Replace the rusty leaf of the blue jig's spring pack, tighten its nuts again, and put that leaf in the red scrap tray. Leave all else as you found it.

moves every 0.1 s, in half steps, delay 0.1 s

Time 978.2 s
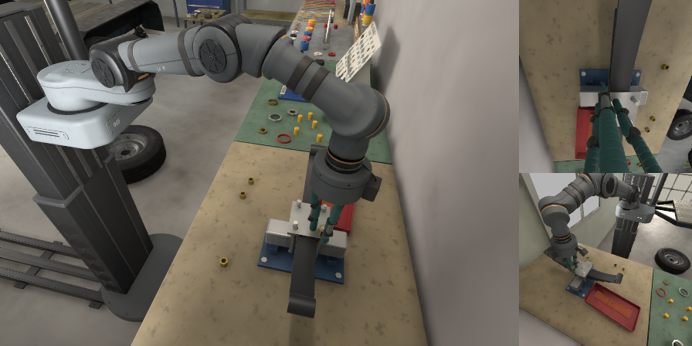C542 R540627340500600500427500431028e490539368

R500500500500390500500
R500500500502390500500
R498500500502390502500
R498500500500390500500
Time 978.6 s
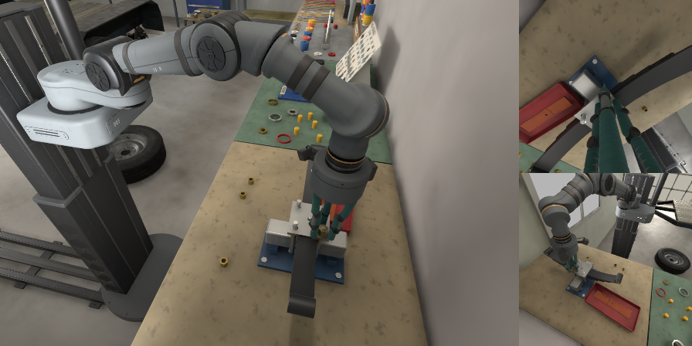C542 R540627341500600500492500400028e489538367

R500500500500390500500
R500500500502390502500
R500500500502392502500
R500500500502390500500
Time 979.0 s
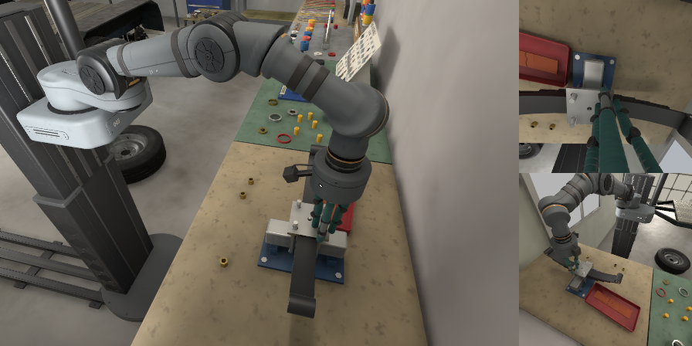C542 R540627341500600500569500427029e489539365

R500500500502392500500
R500500500500406500500
R500500500500424500480
R500500502500452500500
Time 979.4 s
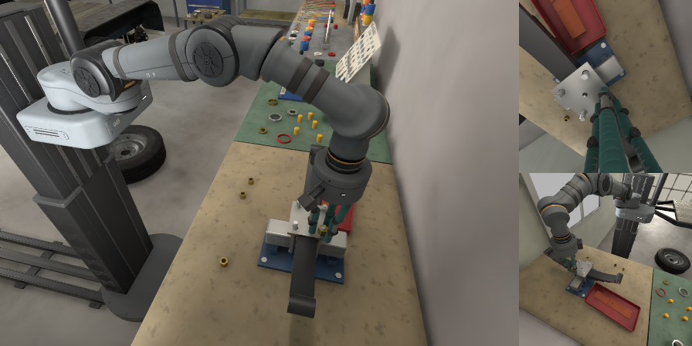C542 R540627340500600500600500497028e488539364

R500500500500480500500
R500500500500494500500
hold
hold
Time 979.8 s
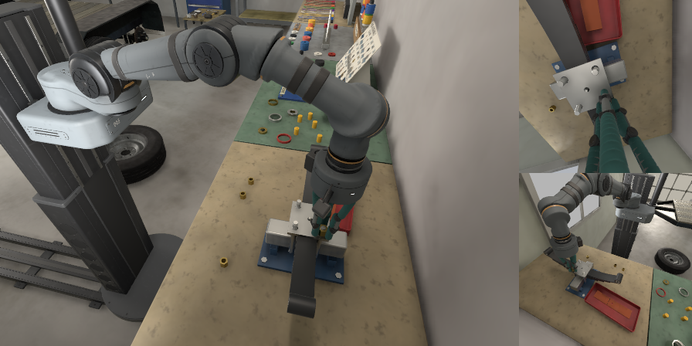C542 R540627341500600500598500521019e488539364

hold
hold
R500500500500532500500
R500500500500566500500
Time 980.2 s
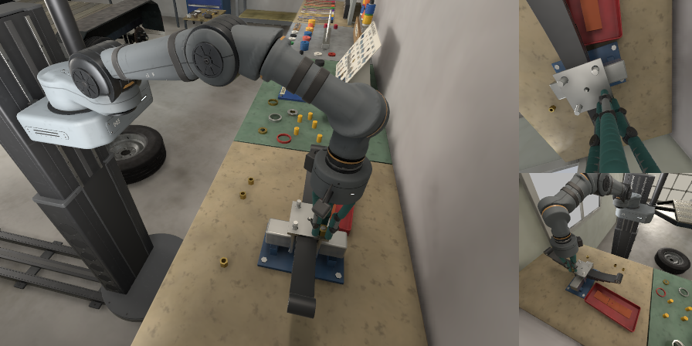C542 R540627341500600500598500520018e488539364

R500500500500590500500
R500500500500604500500
R500500500498608500500
R500500500498610500500
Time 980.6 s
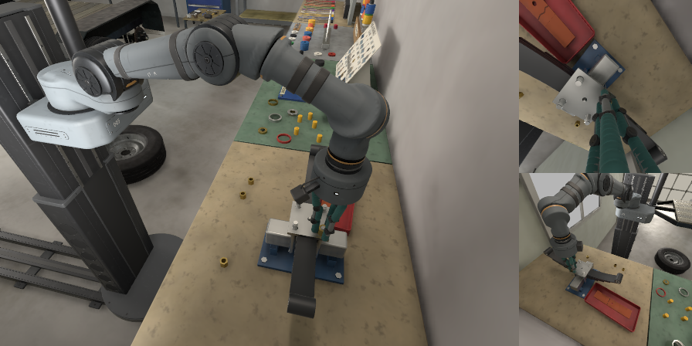C542 R540627341500600500586500449018e489539365

R500500500500610500500
R500498500500610500500
R500498500498610500500
R500498500498610500500
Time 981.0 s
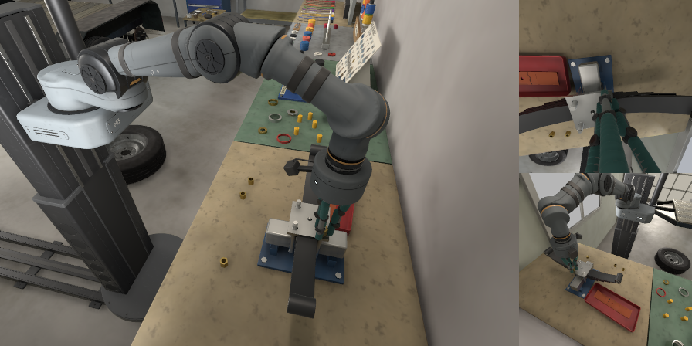C542 R540627341500600500530500405018e489539366

R500498500498610500500
R500498500498608500500e506508515
R500498500498610500500
R500498500498610500500
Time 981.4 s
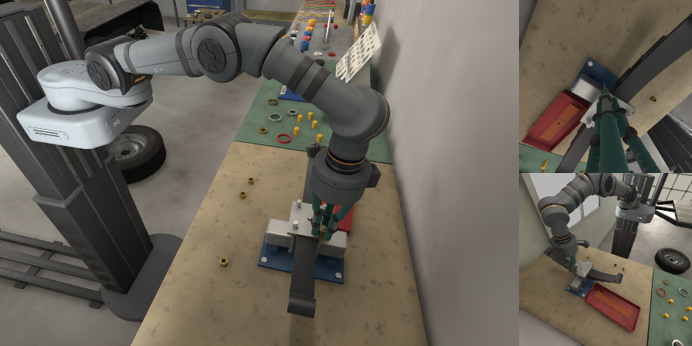C542 R540627340500600500441500419018e490540369

R500498500498610500500
R500498500498610500500
R500498500498610500500
R500498500498608500500
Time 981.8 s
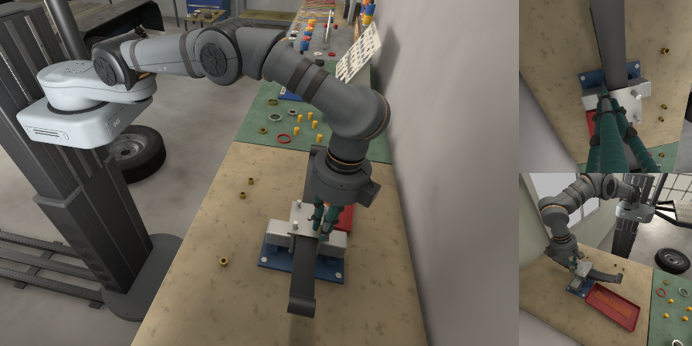C542 R540627340500600501402500480018e490542370

R500498500498596500500
R500498500498582500500
R500498500498570500500
R500498500498564500500
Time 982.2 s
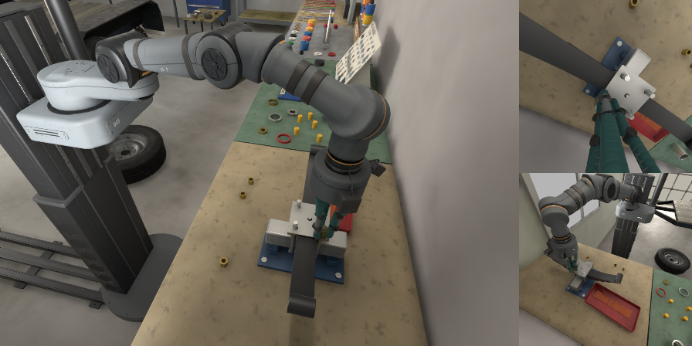C542 R540628340500600500417500556018e490544372

R500498500498562500500
R500498500498560500500e502518508
R500498500498560500500
R500498500498562500500
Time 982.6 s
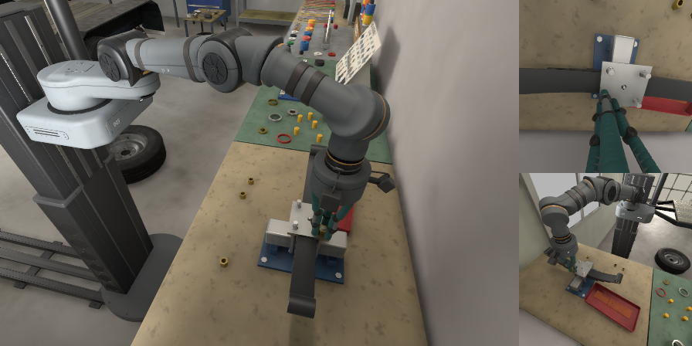C542 R540628340500600500451500587018e490548373

R500498500498562500500
R500498500498560500500
R500498500498546500500
R500498500498530500500
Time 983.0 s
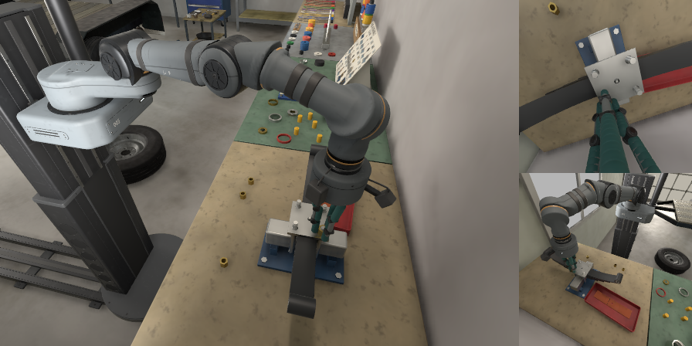C542 R540628340500600500488500599018e490549373

R500498500500522500500
R500498500500520500500
R500498500500522500500
R500498500500522500500
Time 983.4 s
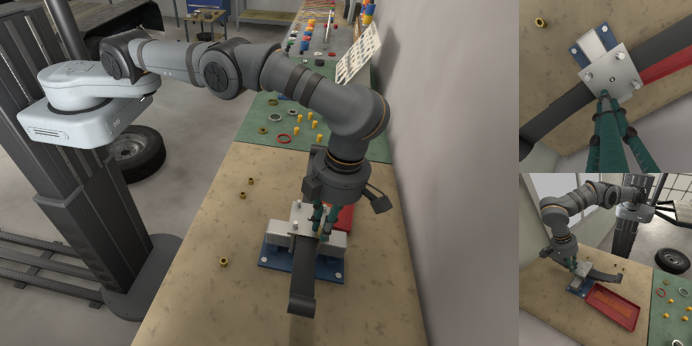C542 R540628340500600500507500600018e490550373

R500498500500522500500
R500498500500522500500
R500498500500522500500
R500498500500522500500
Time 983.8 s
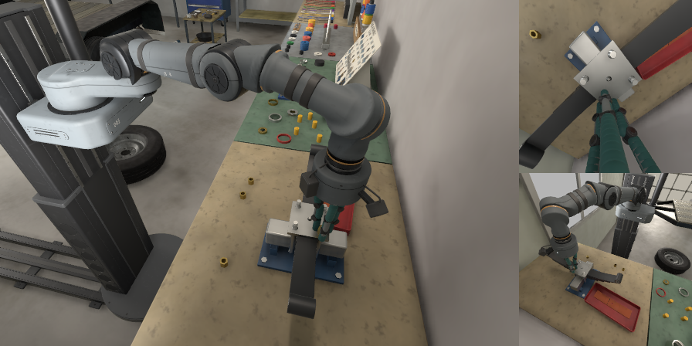C542 R540628340500600500522500598018e491551373

R500498500500522500500
R500498500500524500500
R500498500500524500500
R500498500500522500500
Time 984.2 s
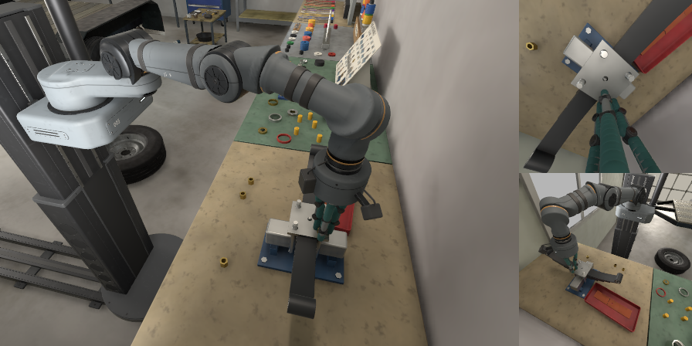C542 R540628340500600500537500593018e491552373

R500500500500494500500
hold
hold
hold
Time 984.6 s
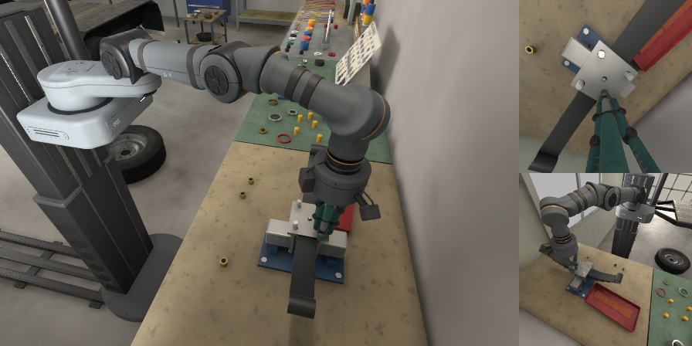C542 R540628340500600500539500592018e491552373

hold
R500500500500498500512
hold
R500500500500500500500
hold
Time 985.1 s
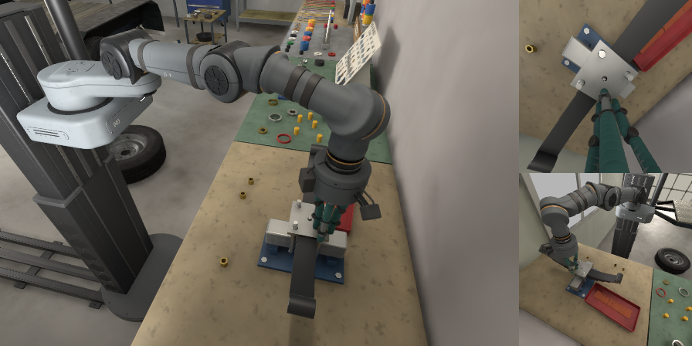C542 R540628340500600500538500593026e491552373

hold
hold
R500494500
R500476500500498500500
R498460502500492500500
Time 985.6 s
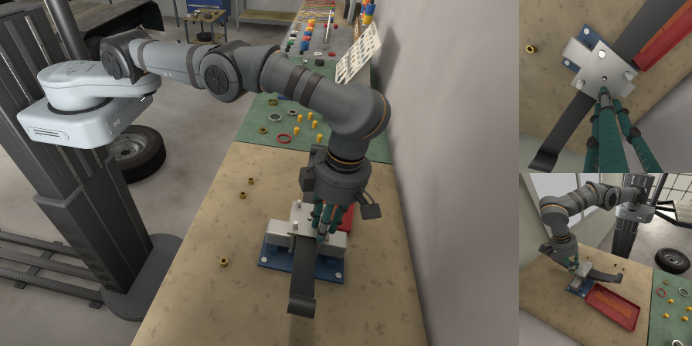C542 R540627340500600500538500592030e491551373

R494454512500478500500
R485462526500456500504
R477478542500428500500
R470490556500408502500
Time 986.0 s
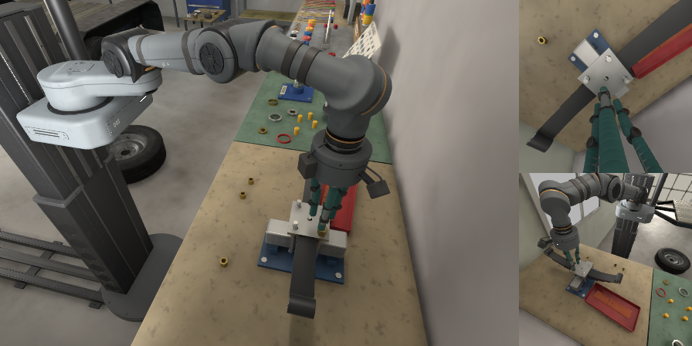C542 R537618346501600500505500600034e488541379

R468496557500398502500
R467500555500396502500
R467500555500396502500e478464548
R470500556502394502500e474466547
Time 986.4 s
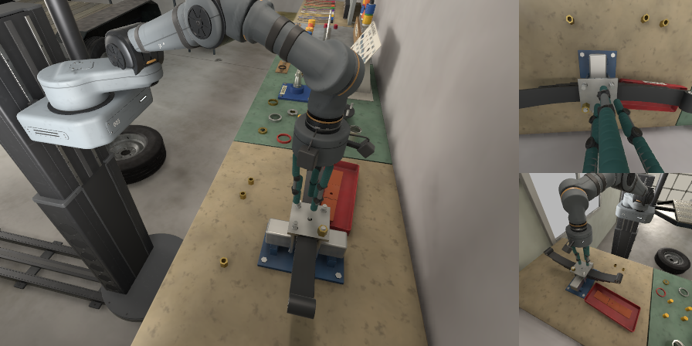C542 R531617357500600500441500581034e484533388

R470500556502396502500e475464543
R467502555500396502500e479468542
R469506554500394502500
R469512554502394502500
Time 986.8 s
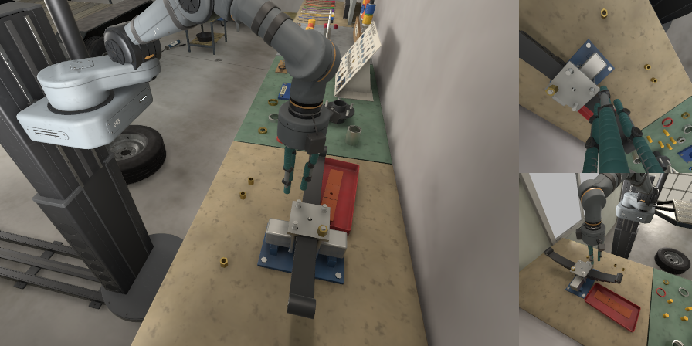C542 R524618369500600500401500514034e478525398

R470522550502396502500
R474530547500396500500
R475534545500396500500
R476536547502396502500
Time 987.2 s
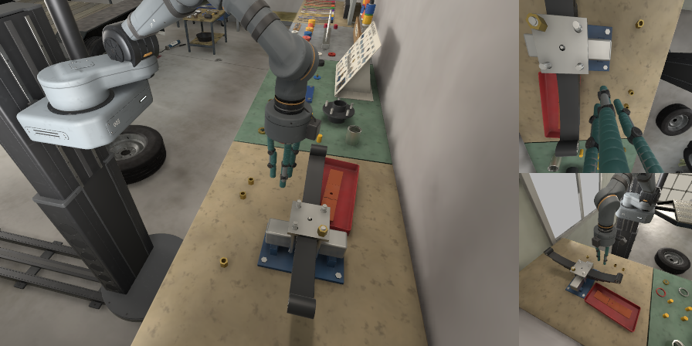C542 R519623380500600499422500438034e474520406

R475538545502396502500
R475538543500394500500e492504527
R475536545500394500500
R474534547500396502500
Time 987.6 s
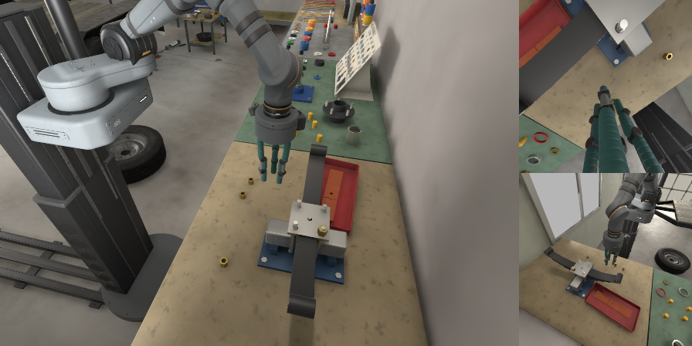C542 R513632390500600499490500401034e473520411

R475536545500396502500
R477538542502396502500
R475538545502394500500
R473538545502394500500
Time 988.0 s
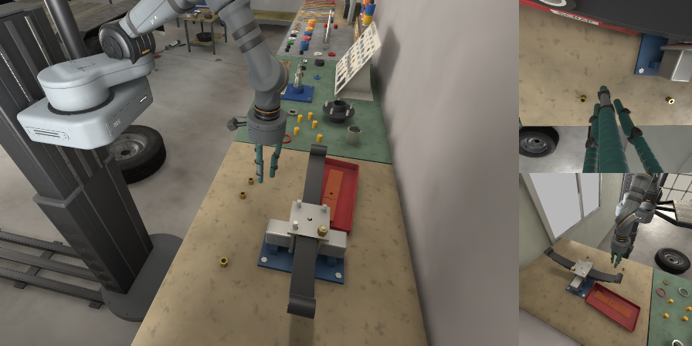C542 R507641401500600500572500430034e473520417

R473536545500396500500e501514524
R476538547500402500500
R472540549500412500500
R474538547500432502500
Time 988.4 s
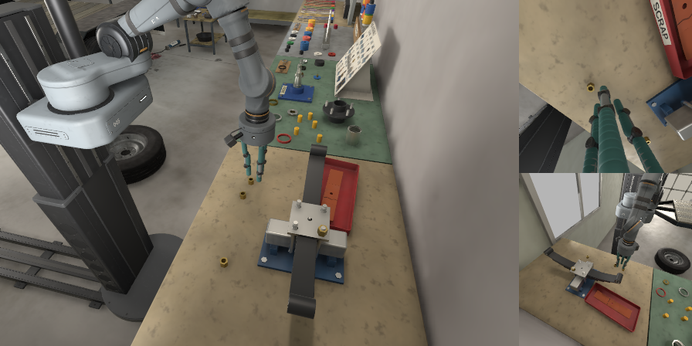C542 R502648410501600499599499489034e474523420

R481528535500464500500
R488518521500486500500
R494508510
hold
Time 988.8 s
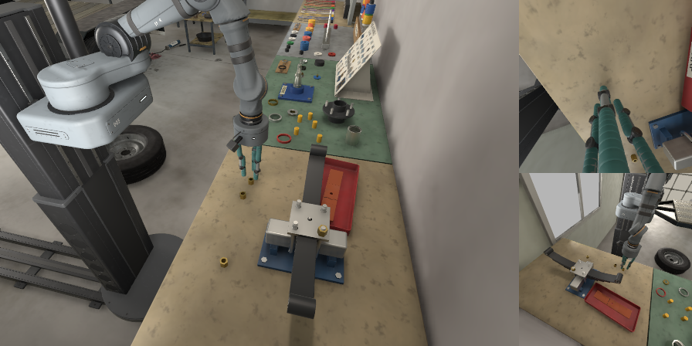C542 R499654417500600499599500515034e475526425

hold
R500510498
R499522496
R501532496502500500500
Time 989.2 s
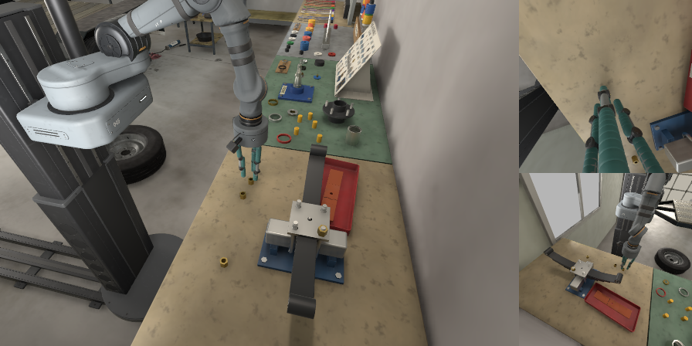C542 R498656417500600499599500515034e476527425

R503536497
R502530500
R500520500
R498510500
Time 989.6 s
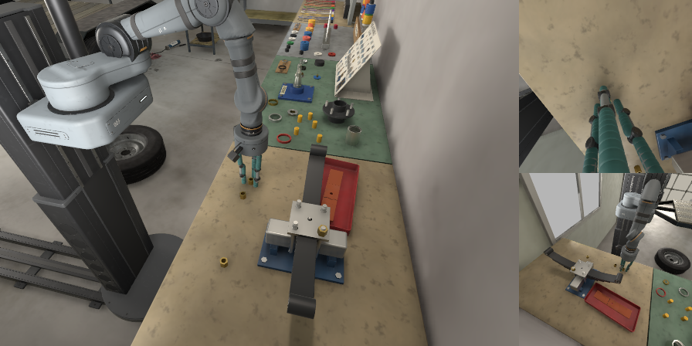C542 R499662416500600500599500515034e479533423

hold
hold
R500500500500500500476
hold
hold
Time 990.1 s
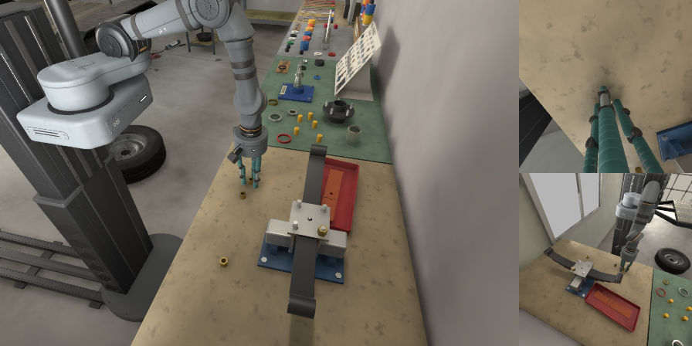C542 R499663416500600500599500515032e479534423

hold
hold
hold
hold
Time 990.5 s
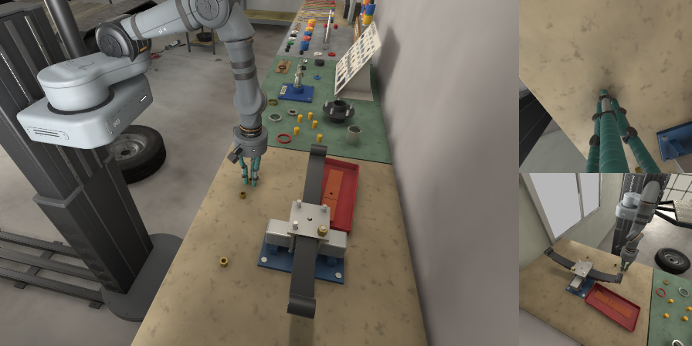C542 R499663416500600500599500515018e479534423

hold
hold
hold
R502482498
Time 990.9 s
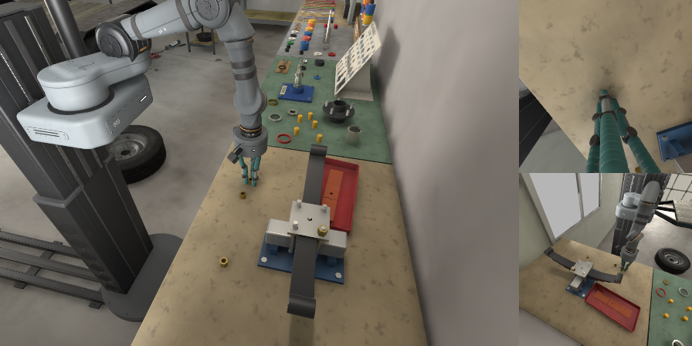C542 R499663416500600500599500515018e479534423

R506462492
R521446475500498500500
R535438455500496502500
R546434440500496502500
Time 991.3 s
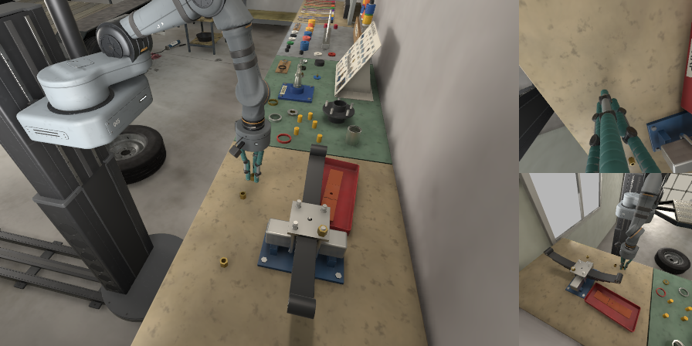C542 R502654413501600500599499516018e477528422

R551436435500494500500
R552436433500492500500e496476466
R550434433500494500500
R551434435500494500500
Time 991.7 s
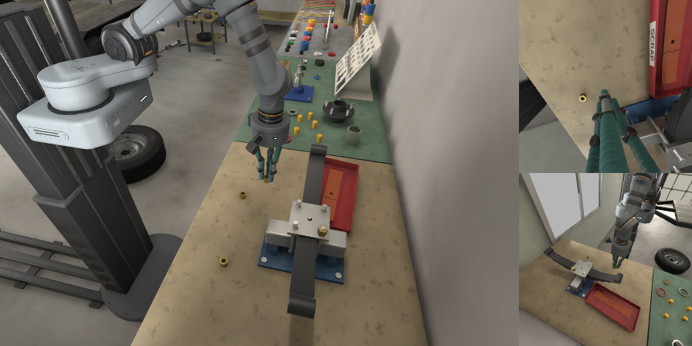C542 R512639398500600500598500521009e477521414

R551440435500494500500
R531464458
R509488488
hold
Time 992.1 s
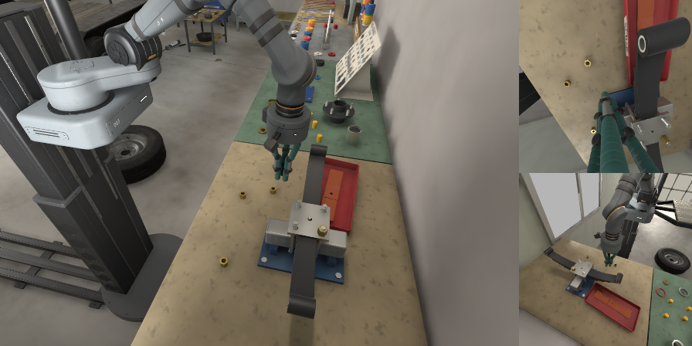C542 R520629387500600500597500524009e479518407

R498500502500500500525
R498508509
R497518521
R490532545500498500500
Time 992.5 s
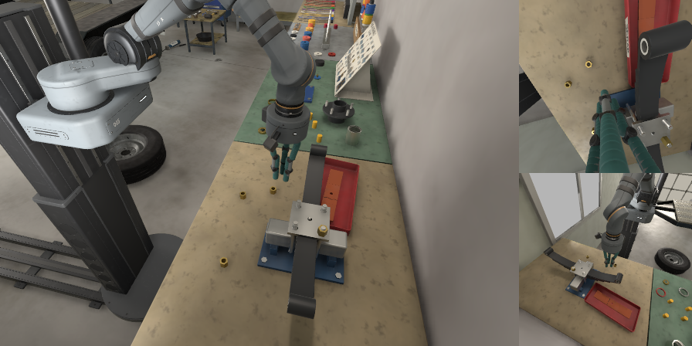C542 R520630389500600501597500524022e479518407

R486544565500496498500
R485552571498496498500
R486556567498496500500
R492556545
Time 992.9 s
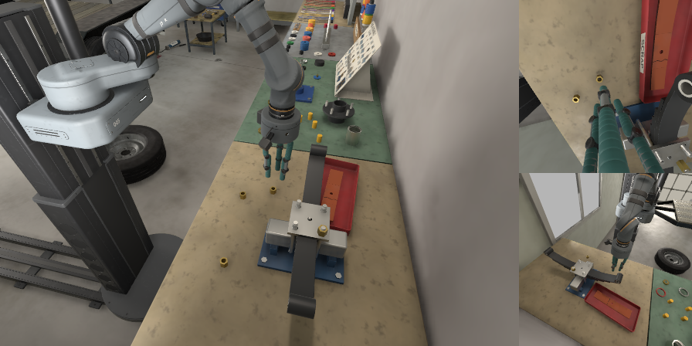C542 R517642404500600500596500526034e481523417

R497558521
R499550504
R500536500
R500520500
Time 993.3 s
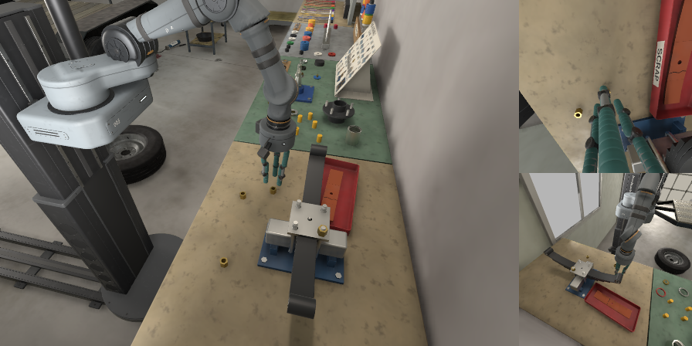C542 R517652407499600500596501527034e484529418

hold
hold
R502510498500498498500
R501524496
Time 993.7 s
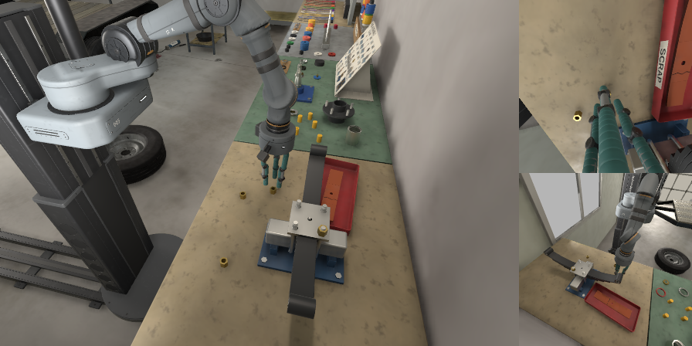C542 R517654407500600500596500527034e485531418

R501532496
R503536495
R502530498
R500520500
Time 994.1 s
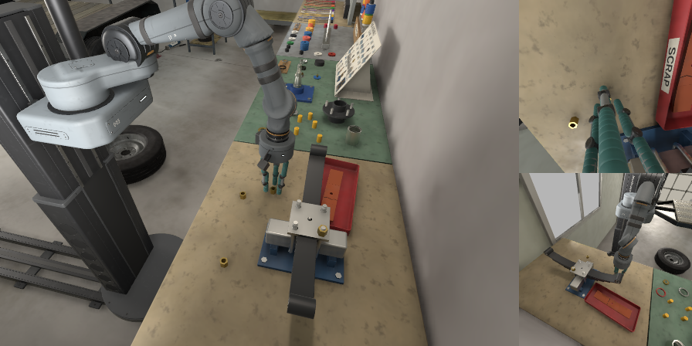C542 R517661406500600500596500528034e487536416

R500510502
hold
R500500500
R498500500502500500475
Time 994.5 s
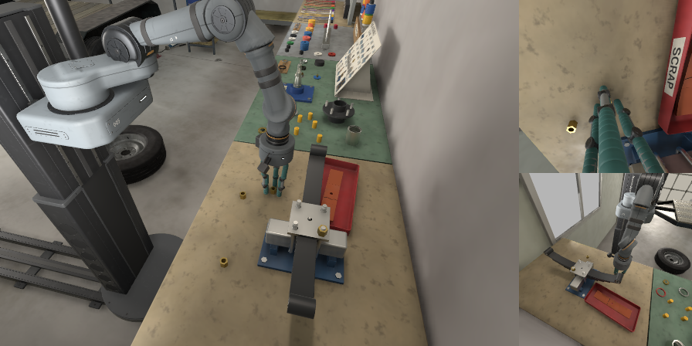C542 R517663406500600499596500528034e488538416

hold
R500500498
hold
hold
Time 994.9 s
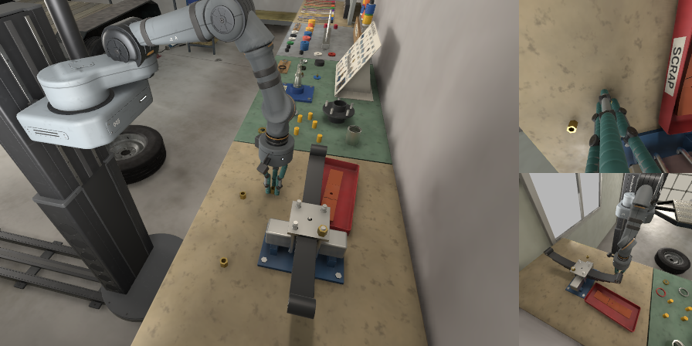C542 R517663406501600500596499528019e487538416

hold
hold
hold
hold
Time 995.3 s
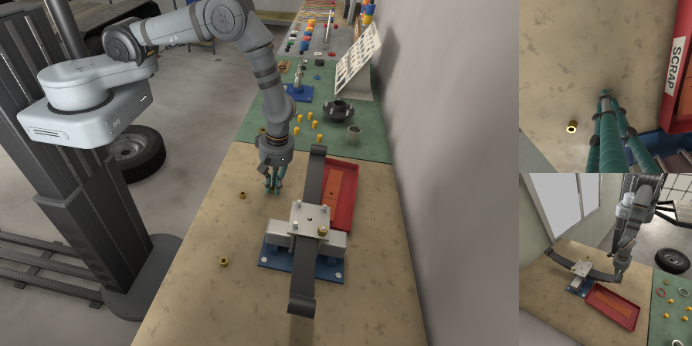C542 R517663406501600500596499528018e487538416

hold
R500480500e491488504
R500456500e479470509
R498430500e476450510
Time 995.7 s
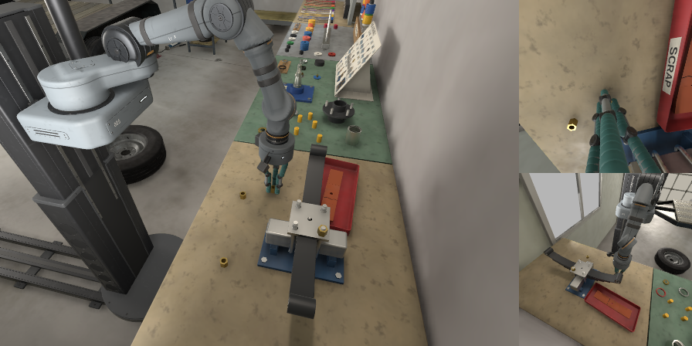C542 R517660406501600500596499528017e487537416

R500414498
R508410488498500502500
R513414477
R524414460
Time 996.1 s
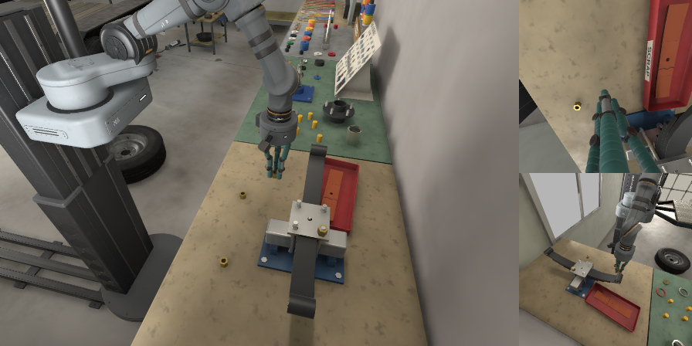C542 R518641404501600499596499528018e481524418

R529414448502498502500
R532414441
R534418441500498500500
R532436441
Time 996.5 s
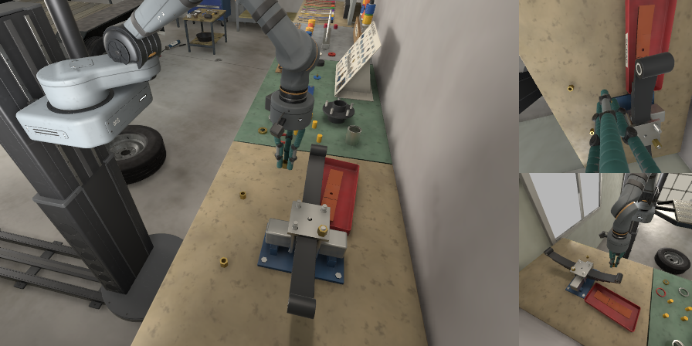C542 R524622393500600500596500529017e478516412

R534458441
R541482429
R548498415500498500500
R552508406
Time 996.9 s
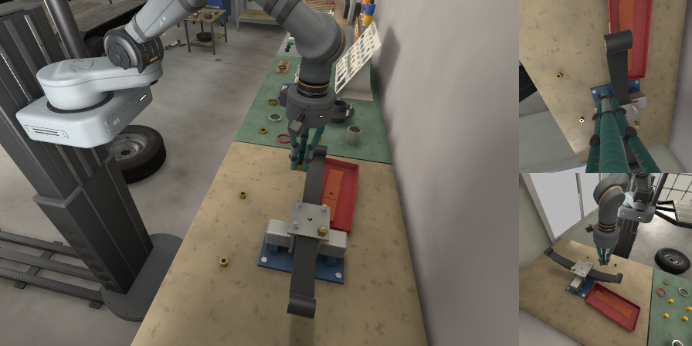C542 R532614379499600500595501530017e481516403

R551510408502498498500
R545512420
R537516436
R523522464e514546472
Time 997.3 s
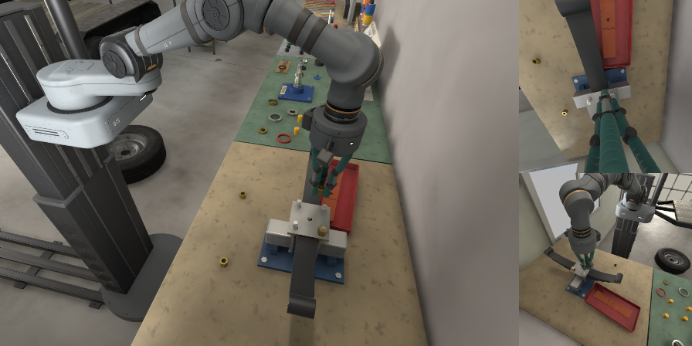C542 R542617359499600501595500531017e491532383

R511524485
R504514499
hold
hold
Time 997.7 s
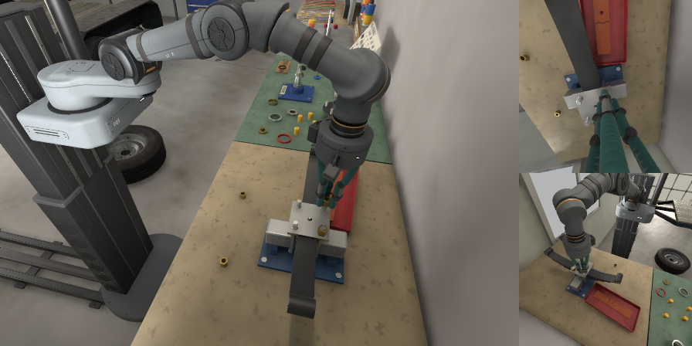C542 R544620357500600500595500531017e492535382

R500500498
hold
R500502500
R500504500
R500508500
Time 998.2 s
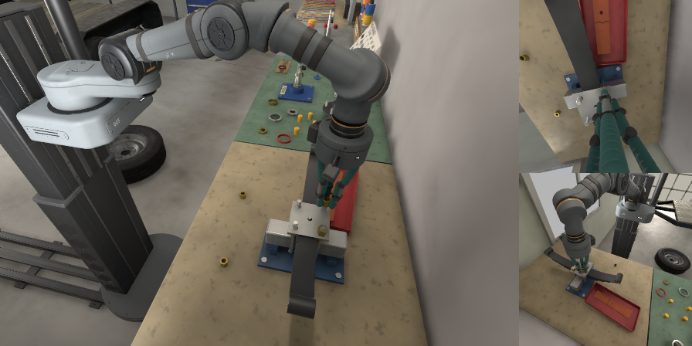C542 R544621357500600500595500531017e492535382

R500512500
R500512500
R500512500
R500512500
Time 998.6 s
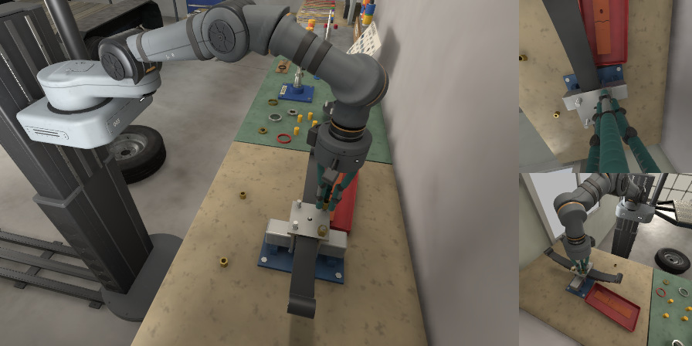C542 R544623357500600500595500531017e492536382

R500510500
R500510500
R500510500
R500508500
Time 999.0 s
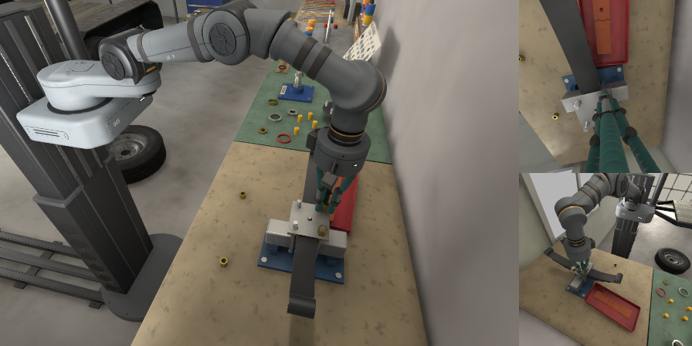C542 R544625357500600500595499531018e492538382

hold
R502502500
hold
hold
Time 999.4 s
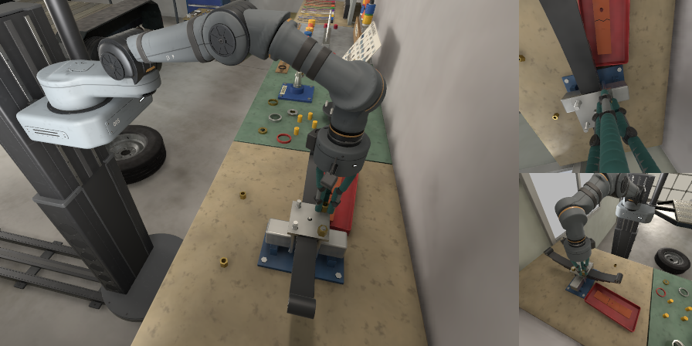C542 R544625357500600500595500531017e492538382

hold
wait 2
R500502500498534500506
R500502500498572500500
R500502500500594500500
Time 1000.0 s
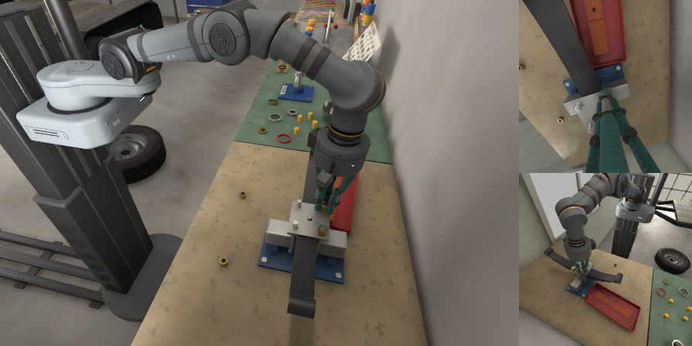C542 R544625357500600500599500513018e492538382

R500502500500604500500
R500502500498608500500e502520510
R500502500500610500500
R500502500500610500500
